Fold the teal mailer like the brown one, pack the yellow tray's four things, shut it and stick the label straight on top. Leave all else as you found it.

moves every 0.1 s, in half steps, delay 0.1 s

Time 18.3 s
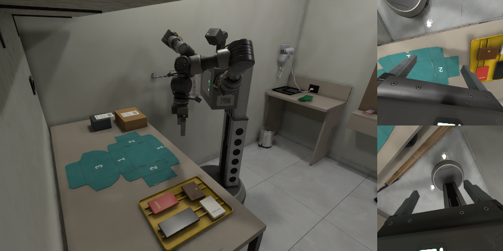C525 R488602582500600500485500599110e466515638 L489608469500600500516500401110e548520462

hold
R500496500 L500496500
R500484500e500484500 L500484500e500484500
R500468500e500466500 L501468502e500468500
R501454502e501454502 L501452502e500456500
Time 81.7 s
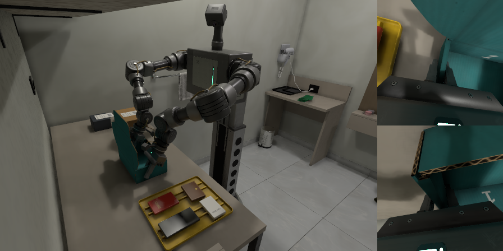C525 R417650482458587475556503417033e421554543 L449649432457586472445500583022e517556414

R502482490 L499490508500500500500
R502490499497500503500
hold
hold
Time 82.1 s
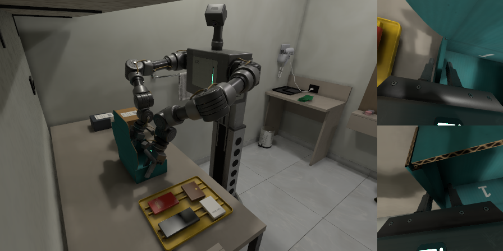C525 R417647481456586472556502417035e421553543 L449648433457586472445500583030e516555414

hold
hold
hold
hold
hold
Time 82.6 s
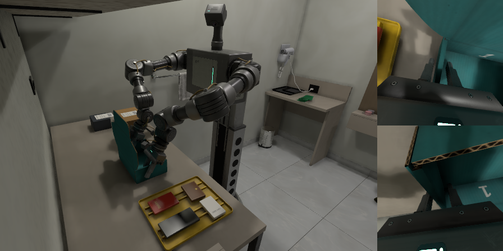C525 R417648480456586472556502417035e421553543 L449648433457586472445500583030e516555414

R501476502500500500493 L503476500500500500497
R507446505 L507448502500500500497
R519412513 L519420508
R526400522501502494500 L536410509502500499540
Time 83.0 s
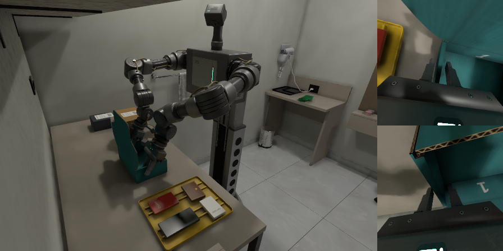C525 R417642481456586472556502417029e420549543 L449643433457586472445500583027e517552413

R525414521495514468500e470436548 L548418483505500491540
R520440515487526438500 L554442453512500483540
R515456509485534419500 L558460423515498477540e577454465
R509458505483536410503 L561470408517498473540e578460469
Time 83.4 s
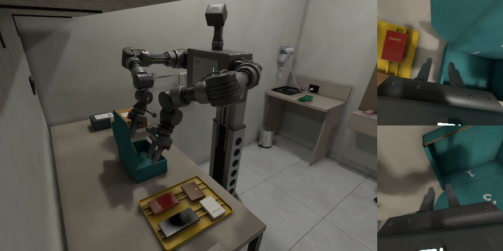C525 R423624485478593471543482411028e411538558 L460626428463590476445499583054e529538406

R509454505482538409500 L563472404517500473540
R509450505480538407500 L566472404518500475529
R507448502480536407500 L566470404518500475500
R502448499480536407500 L566472404517498473500
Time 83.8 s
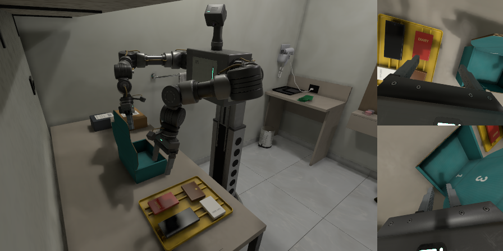C525 R425616486523589461504459409031e405544574 L471621410479597486444499583104e540533403

R495448497481536412500 L563472407517498473500e510470502
R485448494482538409500 L561474411516500476500e494464508
R466440487480538407500 L538480443510500484500e486474509
R444434479480538410500 Le491488505
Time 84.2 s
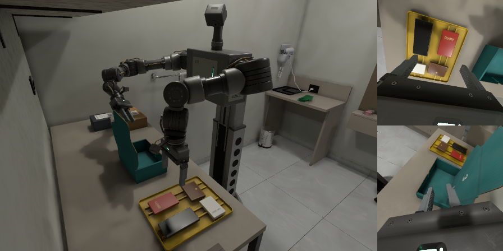C525 R424604485557555439453461421031e403560589 L485615390497600499444499583105e544528403

R415430466480538410500 L502500499499500498500
R404440460482534416500
R435466471488522445500
R474490488494510477500
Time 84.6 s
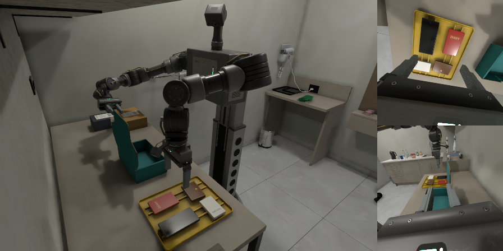C525 R407590478558504418418497442031e407578589 L486614388500600500444500583105e543526403

hold
hold
R498500501
hold
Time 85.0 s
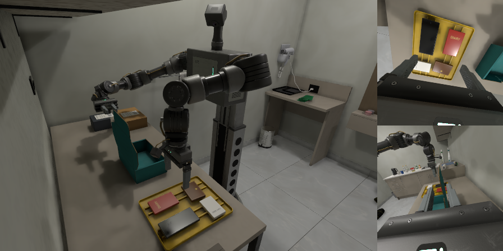C525 R406589478556500417417500444031e408580589 L487614388500600500444500583105e543526403

hold
L500500497
hold
hold
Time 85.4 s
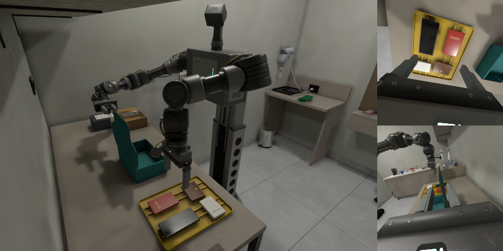C525 R405589478556500417417500444031e408580589 L486614388500600500444500583105e543526403

hold
hold
L503536482500500500495
L507572461500502500500
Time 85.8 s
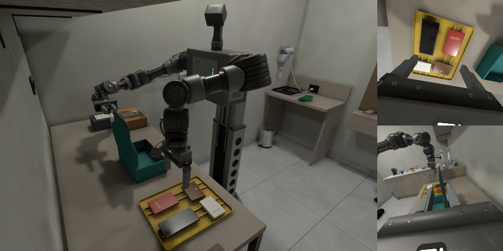C525 R405589478556500417417500444031e408580589 L486616386500600500444500583105e542528403

L510592450
L509590451500502500495
L510590455
L509586464498502501495
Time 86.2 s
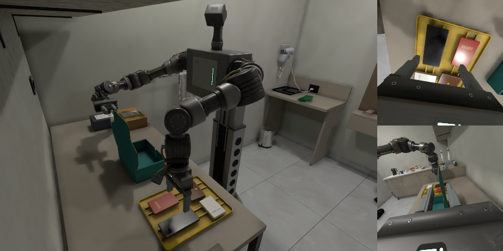C525 R405589477556500417417500444031e408580589 L488635376500600501445499583096e538540403

L505580478
L502570490498500501495
L500552497
L500532500
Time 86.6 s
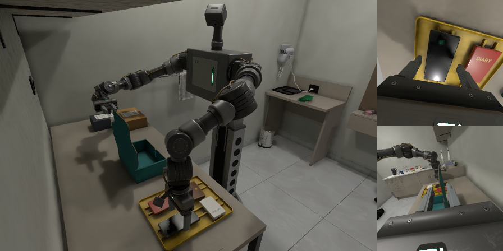C525 R405589478556500417417500444031e408580589 L489649373500600501445499584086e535549404

hold
L501502502
hold
L500500500500500500495
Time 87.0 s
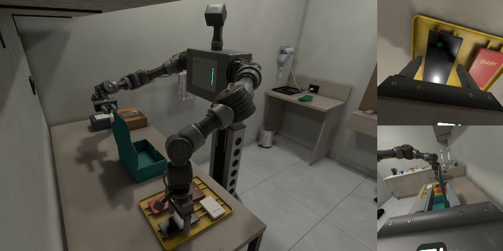C525 R405589478556500417417500444031e408580589 L489651374499600500445499584086e534551404

hold
hold
L501500502500500500495
hold
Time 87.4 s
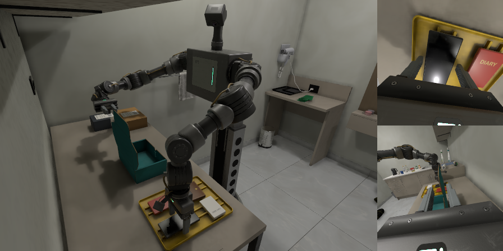C525 R405589478556500417417500444031e408580589 L489652374499600500445499584076e534551404

L500500500500500500495
hold
L500500500500500500495
hold
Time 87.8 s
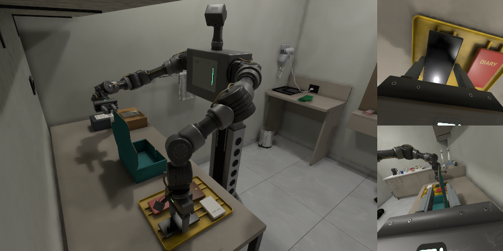C525 R405589478556500417417500444031e408580589 L489652373499600500445500584066e534551404

L501498502500500500495
hold
L500498500500500500495
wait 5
L501498502
hold
hold
